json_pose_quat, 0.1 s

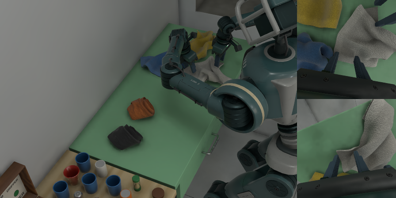R 416 -242 816, 13 1 -99, -10 100 0, 40. L 500 -128 817, -6 -25 -97, -97 22 1, 42. Base. Camera -479 1181 2174, 51 -52 -68, -77 -63 -8
{"right": {"position": [0.416, -0.242, 0.816], "rotation": [0.067, -0.049, 0.997, 0.002], "gripper": 0.040}, "left": {"position": [0.500, -0.128, 0.817], "rotation": [0.104, 0.618, -0.775, 0.079], "gripper": 0.042}, "base": [0.000, 0.000, 0.000]}

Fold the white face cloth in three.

{"right": {"position": [0.416, -0.242, 0.814]}, "left": {"position": [0.500, -0.128, 0.815]}}
